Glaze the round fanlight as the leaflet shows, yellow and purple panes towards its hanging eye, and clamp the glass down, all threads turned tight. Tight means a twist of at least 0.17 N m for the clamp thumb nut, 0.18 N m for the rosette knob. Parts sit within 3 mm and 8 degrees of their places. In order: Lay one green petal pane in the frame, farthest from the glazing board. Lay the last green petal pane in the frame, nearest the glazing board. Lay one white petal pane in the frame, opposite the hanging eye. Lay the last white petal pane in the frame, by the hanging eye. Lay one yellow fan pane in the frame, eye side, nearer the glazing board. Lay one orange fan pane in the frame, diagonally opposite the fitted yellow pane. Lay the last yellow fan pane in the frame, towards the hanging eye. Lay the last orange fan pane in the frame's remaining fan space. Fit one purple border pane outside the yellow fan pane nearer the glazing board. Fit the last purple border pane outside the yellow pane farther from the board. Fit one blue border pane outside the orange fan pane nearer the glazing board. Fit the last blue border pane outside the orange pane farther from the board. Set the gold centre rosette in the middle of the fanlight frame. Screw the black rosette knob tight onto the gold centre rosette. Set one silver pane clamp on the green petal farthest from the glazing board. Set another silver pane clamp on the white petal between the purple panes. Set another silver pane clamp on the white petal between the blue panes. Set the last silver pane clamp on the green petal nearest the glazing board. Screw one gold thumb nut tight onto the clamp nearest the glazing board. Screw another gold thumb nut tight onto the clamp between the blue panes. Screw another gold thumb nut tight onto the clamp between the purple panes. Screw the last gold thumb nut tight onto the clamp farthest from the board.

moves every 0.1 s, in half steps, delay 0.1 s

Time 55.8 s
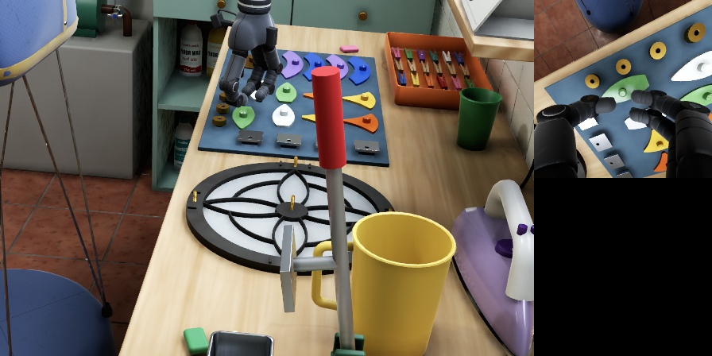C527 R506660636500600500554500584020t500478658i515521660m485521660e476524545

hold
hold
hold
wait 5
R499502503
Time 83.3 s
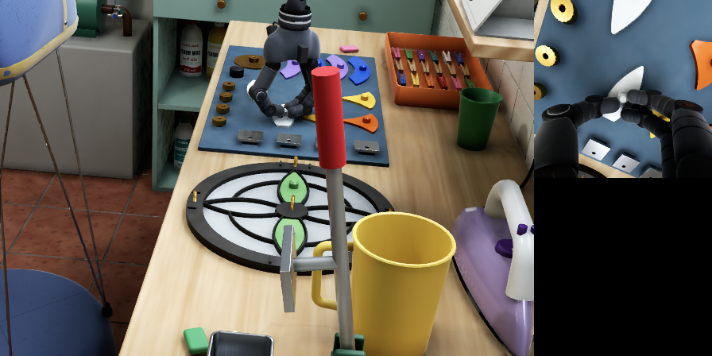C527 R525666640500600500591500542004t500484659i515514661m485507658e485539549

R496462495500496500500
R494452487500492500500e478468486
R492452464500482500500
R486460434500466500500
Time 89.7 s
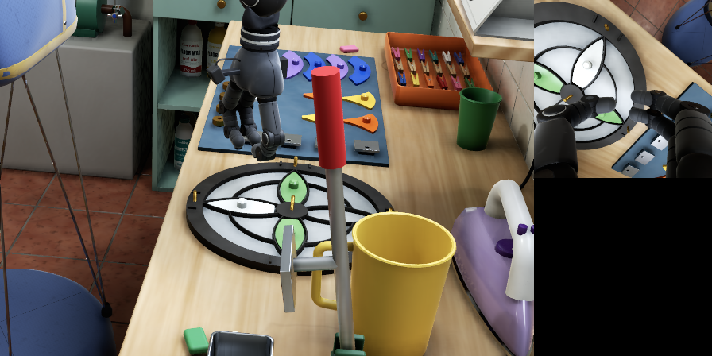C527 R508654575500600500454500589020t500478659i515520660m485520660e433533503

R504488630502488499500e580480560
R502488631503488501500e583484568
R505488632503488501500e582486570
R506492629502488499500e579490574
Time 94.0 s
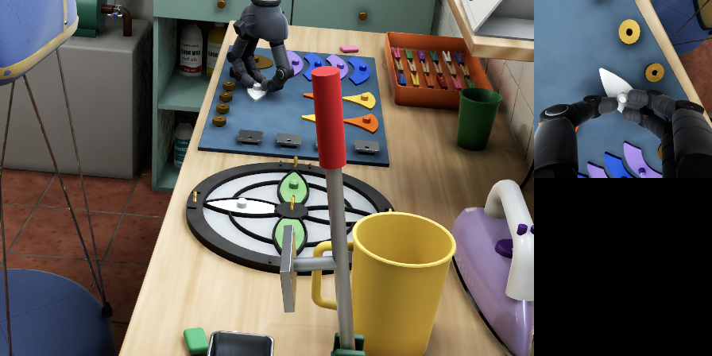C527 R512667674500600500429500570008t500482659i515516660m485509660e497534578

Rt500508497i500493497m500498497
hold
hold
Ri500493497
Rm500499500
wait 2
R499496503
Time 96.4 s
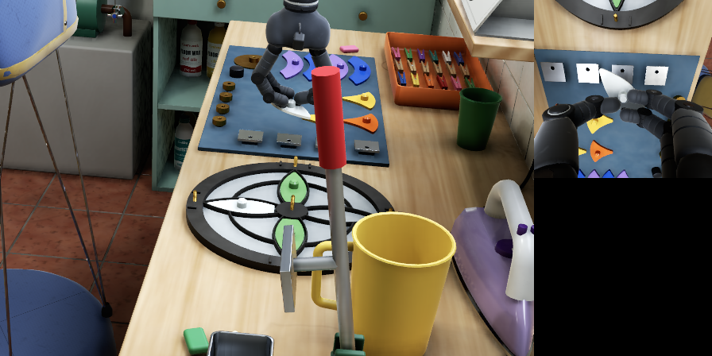C527 R526652616500600501400500506003t500484659i515515661m485506658e469521538

R529502384498458501500e457522443
R527504385498458501500e459540438
R526506383499456498500e460532446
R528508382499456498500
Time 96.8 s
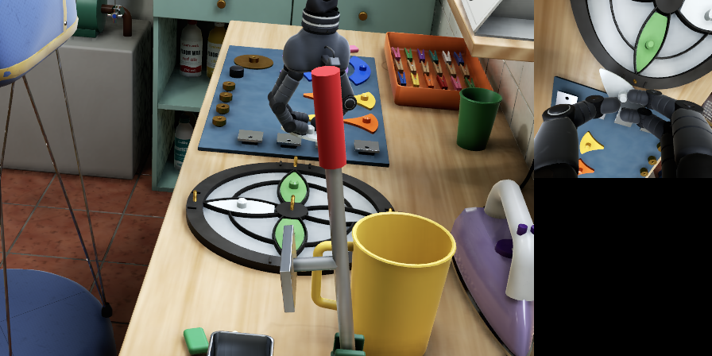C527 R532653590499600501403499474003t500484659i515515661m485506658e459524525

R527506385497458499500e467536456
R528506382497458499500
R527508385499458498500
R525512399499462498500
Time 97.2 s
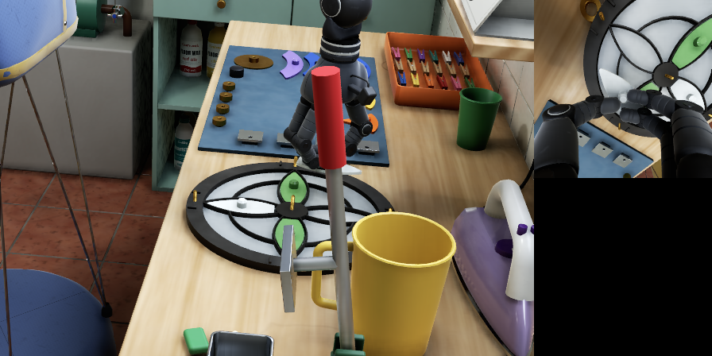C527 R539655565499600501416500446003t500484659i515515661m485506658e451530515

R518518419497470499500e492528482
R513526450497480499500e502544484
R505532478497490499500e503540488
R501530493
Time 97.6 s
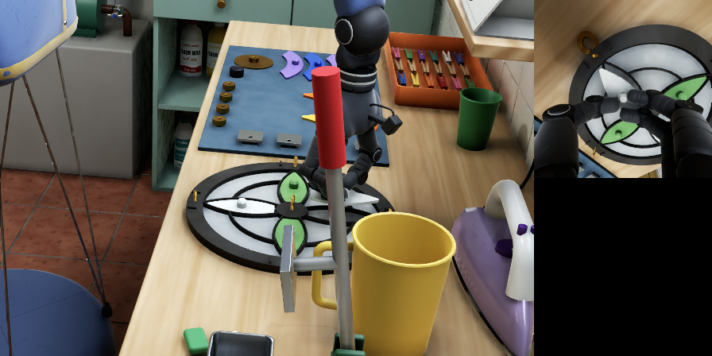C527 R542660549499600501428500430003t500484659i515515661m485506658e448535511

R500518500
hold
R497498503
hold
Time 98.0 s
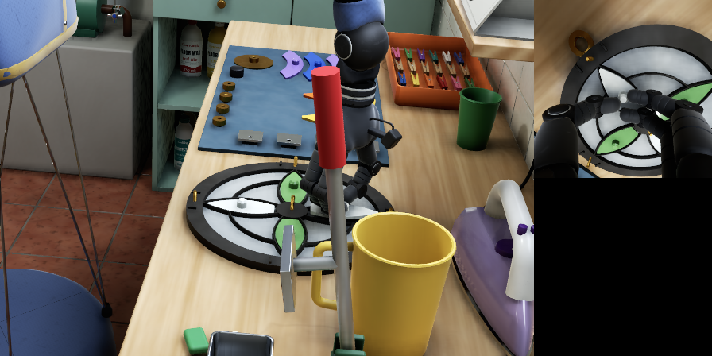C527 R543664549499600500429500430003t500484659i515515661m485506658e449539511

hold
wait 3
R500500504499502498500
R500504504
R497508503502502499500
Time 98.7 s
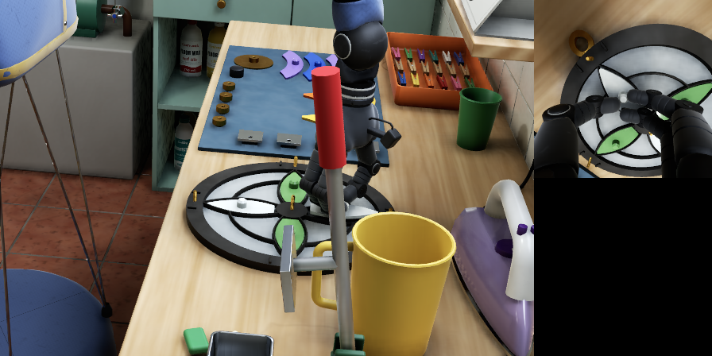C527 R543664549500600500428500430003t500484659i515515661m485506658e449539511

R497510503
R499508503
R499504503
hold
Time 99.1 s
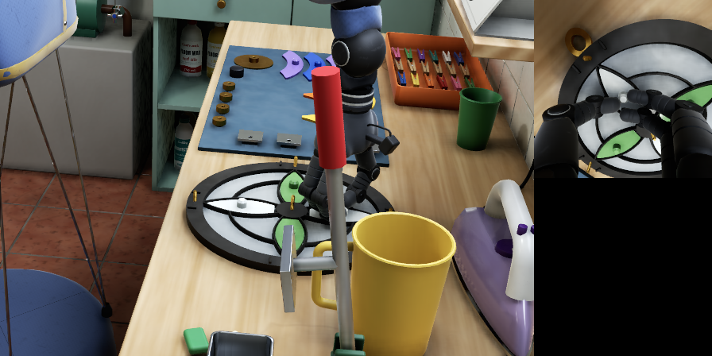C527 R543667549500600501428501431003t500484659i515515661m485506658e449541510

hold
Rt500503498i500496498
Rt500501500i500499500
Rt500498500i500502500m500502500
Rt500497500i500503500m500503500
Rt500495500i500505500m500505500
Rt500493501i500507500m500511501
Rt500493501i500508500m500511502
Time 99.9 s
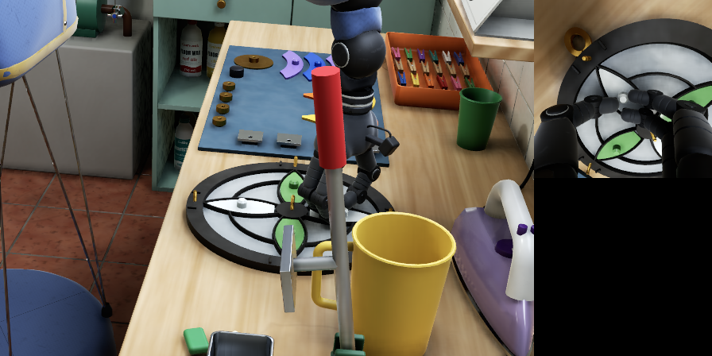C527 R543667549500600501428501431007t500482658i515517660m485509657e449541510

Rt500493501
hold
Rm500502501
Ri500501501
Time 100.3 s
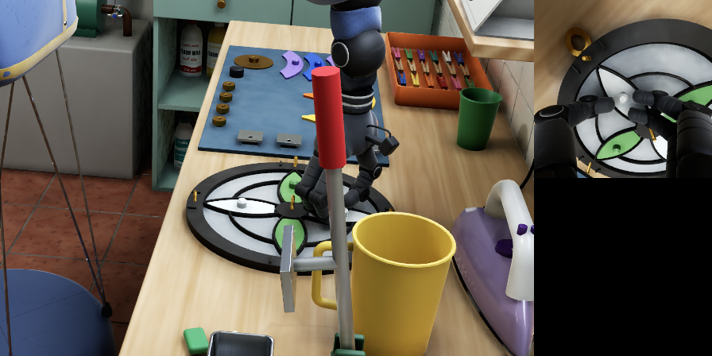C527 R543667549500600501428501431022t500476658i515523660m485519659e449541510

Rm500501501
Rt500502500
Rt500504499i500499499m500499499
Rt500506498i500497499m500497498
Rt500505498
hold
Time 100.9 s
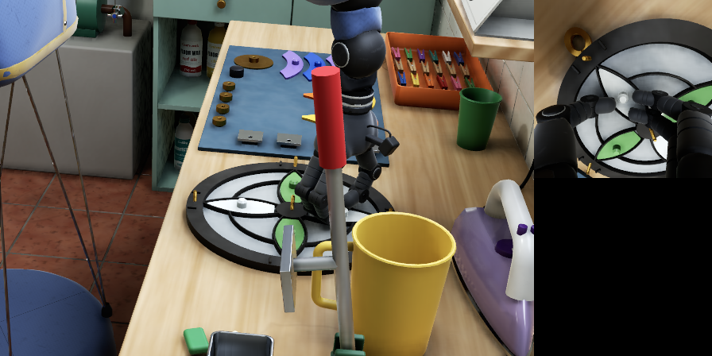C527 R543667549500600501428501431018t500479657i515522659m485518659e449541510

R499492503t500498502i500499502m500503502
R499482503i500500501m500503502
R498468505i500500501
R499454507498502501500
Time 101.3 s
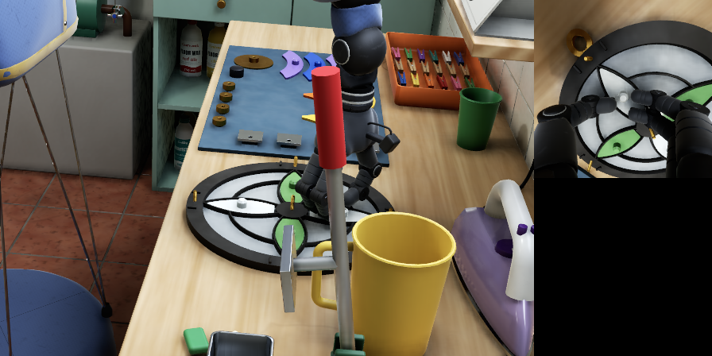C527 R543665549500600501428501431019t500479658i515521660m485520660e448540510

R501448526498506501500
R500458544500510500500
R499478536500508500500
hold
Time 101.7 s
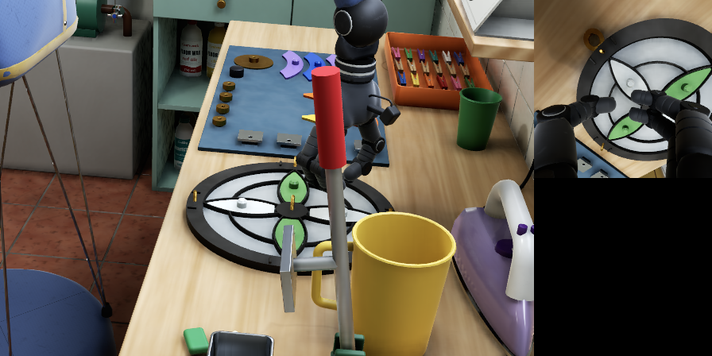C527 R543657555500600500424501435019t500478659i515521660m485520660e448536511

hold
hold
hold
R498490534500508500500
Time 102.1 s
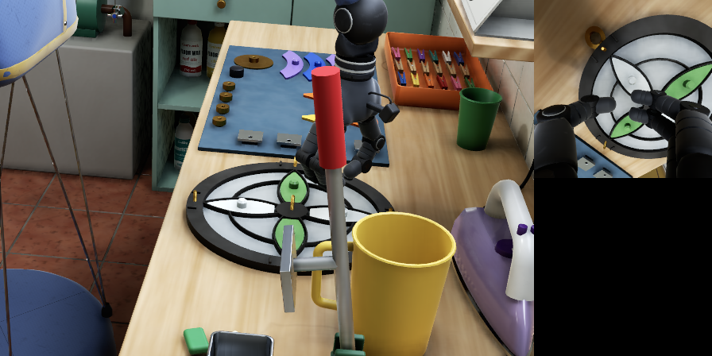C527 R543657555500600500424500435019t500478659i515521660m485520660e449536512

R499486566498516501500
R501484581498520501500
R500484583500520500500
R500484597500524500500e540494535
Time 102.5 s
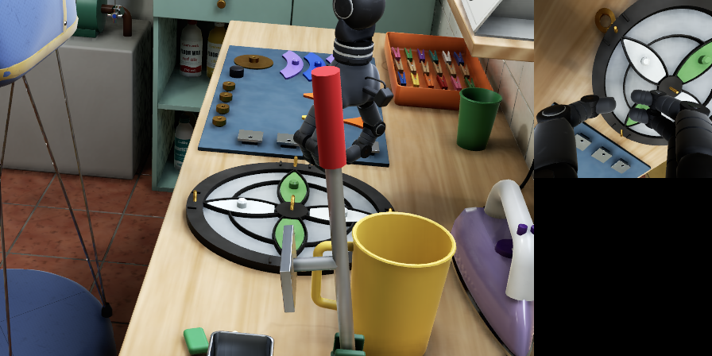C527 R543655566500600500418500443019t500478659i515521660m485520660e453536515

R501484618500528500500e552492547
R501486629500532500500e560500554
R501492629500532500500e560506554
R500500625500532500500e559508557
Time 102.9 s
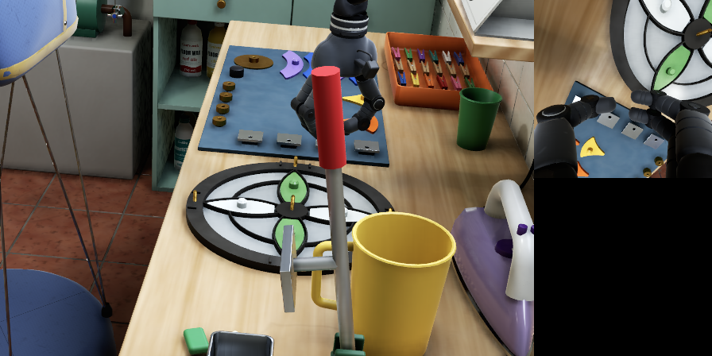C527 R543652592500600499407500463019t500478659i515521660m485520660e463534525

R500504627502532499500e561494571
R499508630502532499500e560486580
R500508627500530500500e560496578
R501510624500530500500e558512575
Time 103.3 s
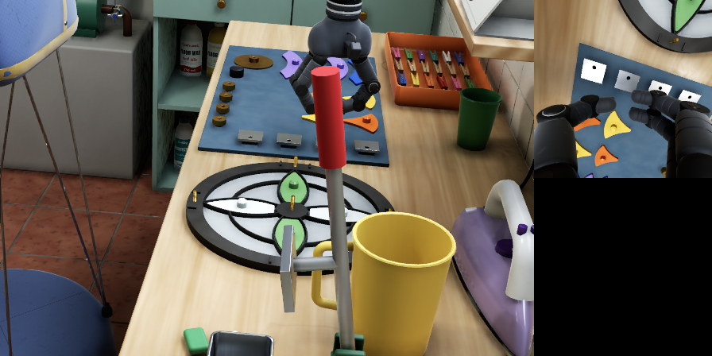C527 R544653615500600499401500483019t500478659i515521660m485520660e476532540

R501514614502528499500e552522566
R498522587502522499500e541526552
R499524560502516499500
R499524531
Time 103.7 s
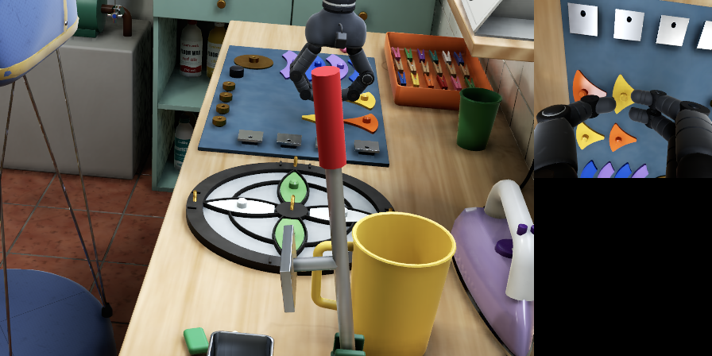C527 R544658640500600499400500505019t500478659i515521660m485520660e487534555

R499518512
hold
R498500501
R498498501500500500500
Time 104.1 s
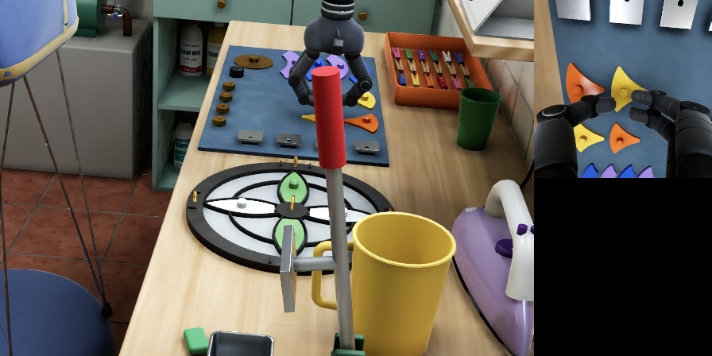C527 R544661643500600500400500507019t500478659i515521660m485520660e489537558

hold
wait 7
R499500503
R499506503
R498514501500502500500
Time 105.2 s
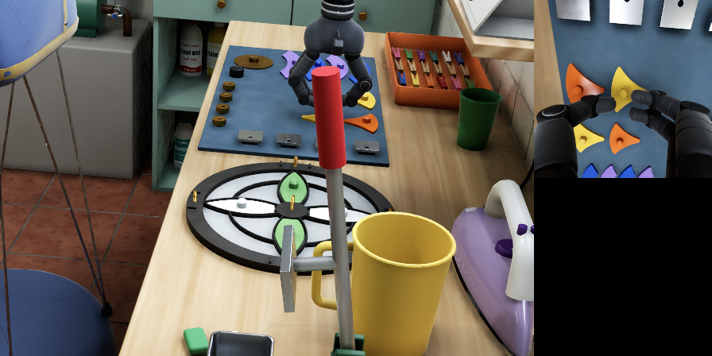C527 R544661643500600500400500507019t500478659i515521660m485520660e489538557

R496518502
R496516502
R499512503
R499508503
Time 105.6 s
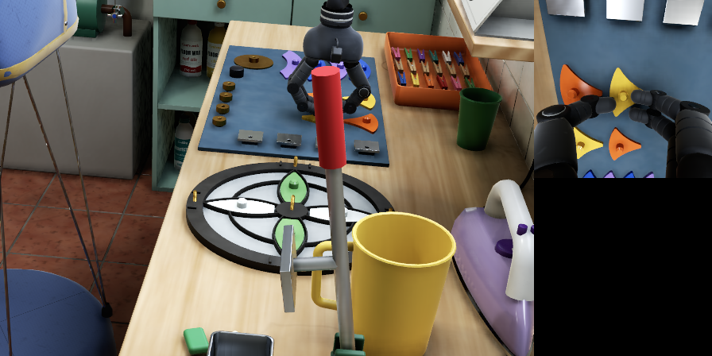C527 R544665642500600500400500507019t500478659i515521660m485520660e490540557

hold
hold
R499498503t500505500i500496500m500496500
Rt500506500i500495500m500495500
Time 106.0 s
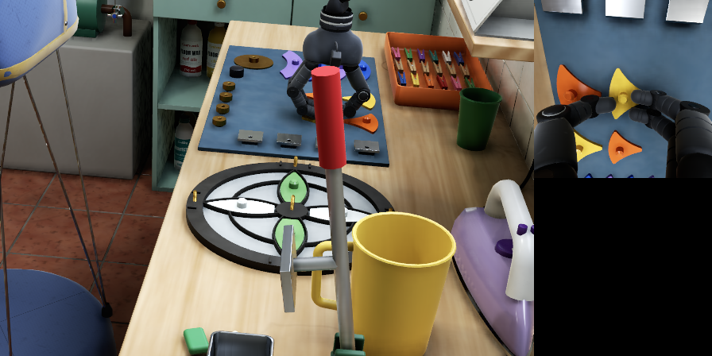C527 R544667642500600500400500507019t500478659i515521660m485520660e490541557

Ri500495500m500495500
Rt500504500i500495500m500495500
Rt500503500i500498500m500495500
Rt500498500i500500499m500495500
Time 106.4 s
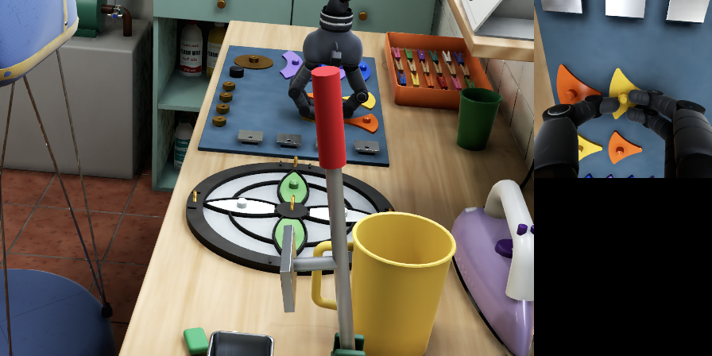C527 R544667643500600500400500507009t500484659i515516660m485515660e490541557

Rm500495500
Rm500495500
Rt500503499i500497500m500499499
Rt500506498i500496499m500499498
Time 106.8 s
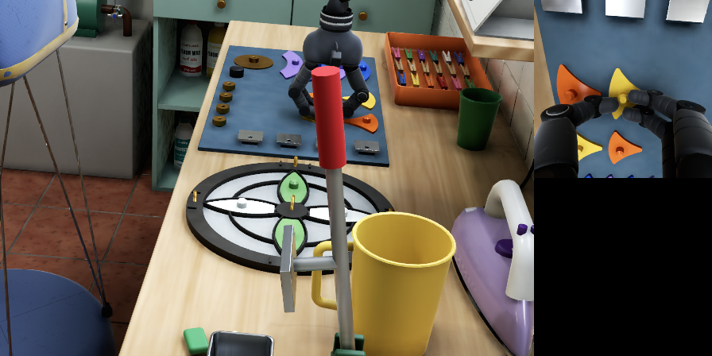C527 R544667643500600500400500507008t500482659i515516660m485509660e490541557

Rt500508496i500494498m500498497
Rt500506497
Rt500506497i500494497
hold
Ri500493497m500499500
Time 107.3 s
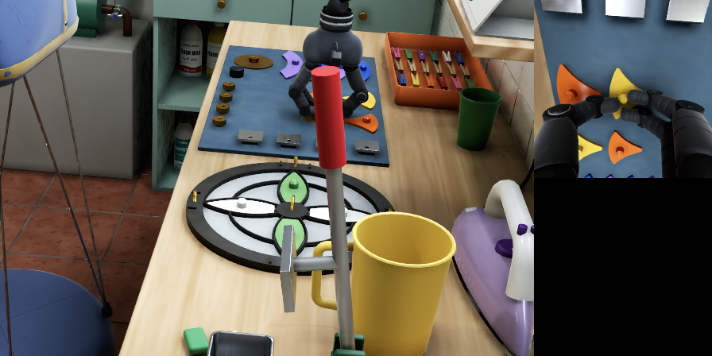C527 R544667643500600500400500507003t500485659i515516660m485506657e490541557

hold
R498496501
R498492501
R499480503
R498466501
R498454490500498500500
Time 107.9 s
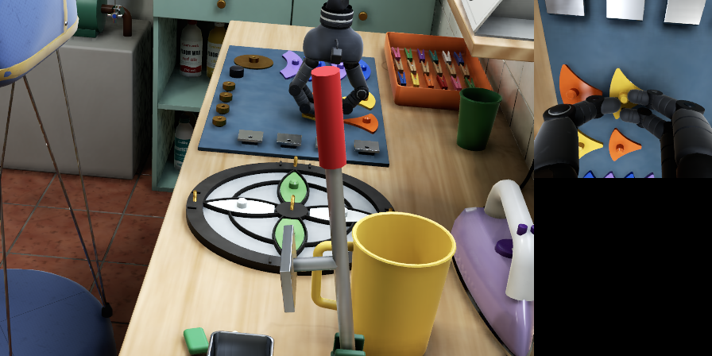C527 R544664643500600500400500507003t500485659i515516660m485506657e490540557

R496450471500492500500e476468476
R492458440500484500500e464472455
R491468412500476500500e452476438
R489480389501468502500e441482423
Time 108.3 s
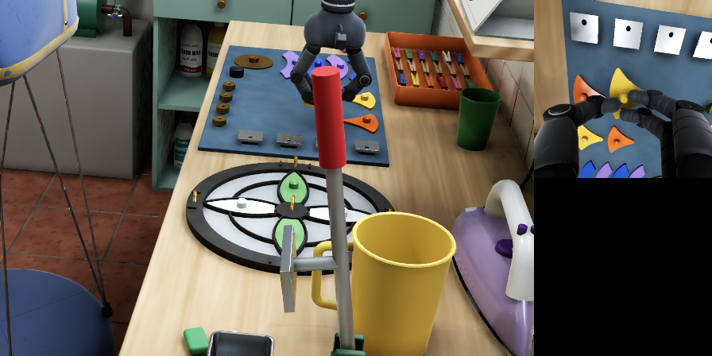C527 R543655633500600500400500499003t500485659i515516660m485506657e485534552

R489482380500466500500e439490422
R487488374498466501500e437492423
R487490379498466501500e438494431
R488498376498464501500e437498434
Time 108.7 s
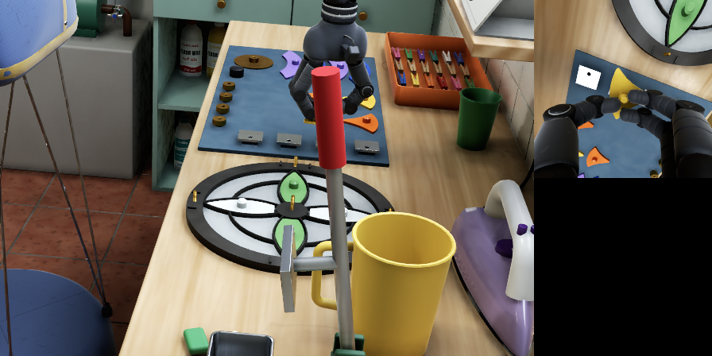C527 R541653607500600501403500474003t500485659i515516660m485506657e471530535

R488504376500464500500e440504439
R488506376500466500500e441506443
R487508379498466501500e443508447
R489514393497470499500e452510456
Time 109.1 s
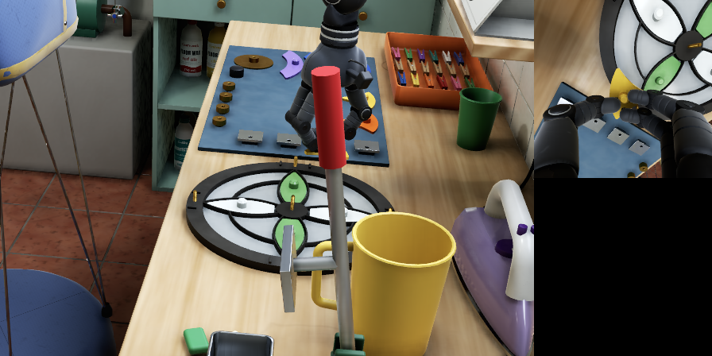C527 R539654580500600501413500450003t500485659i515516660m485506657e458530521

R490522410497474499500e465514467
R493530442498482501500
R497534473
R499530492497498499500
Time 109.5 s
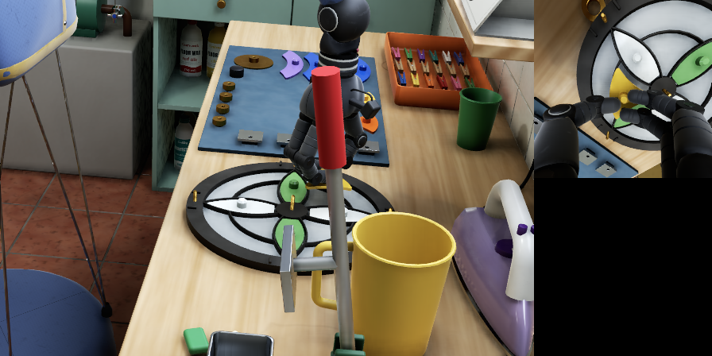C527 R537660563499600501423500436003t500485659i515516660m485506657e450532514

R498518501e502530490
R497506503
R496502502500500500500
hold
